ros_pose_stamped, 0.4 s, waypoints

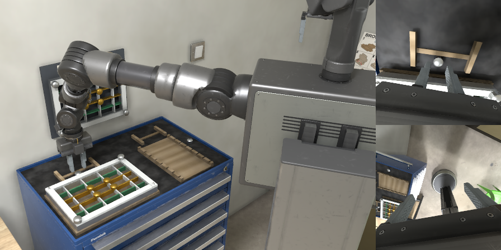R 488 12 497, 0 0 -100, 0 -100 0, 110. L 198 774 37, 0 0 -100, 79 -62 0, 34. Base. Camera -797 114 850, 85 22 -49, 26 -96 3
right_pose: {position: {x: 0.4884, y: 0.0118, z: 0.4971}, orientation: {x: -1.000, y: 0.001, z: 0.000, w: 0.001}}
right_gripper: {position: 0.1100}
left_pose: {position: {x: 0.1978, y: 0.7739, z: 0.0367}, orientation: {x: 0.899, y: 0.437, z: -0.002, w: 0.002}}
left_gripper: {position: 0.0335}
base: {forward: 0.0000, left: 0.0000, turn_left: 0.000}

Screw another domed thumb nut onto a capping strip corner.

right_pose: {position: {x: 0.4884, y: 0.0120, z: 0.4971}, orientation: {x: -1.000, y: 0.001, z: 0.000, w: 0.001}}
left_pose: {position: {x: 0.1970, y: 0.7743, z: 0.0089}, orientation: {x: 0.855, y: 0.518, z: 0.000, w: -0.001}}
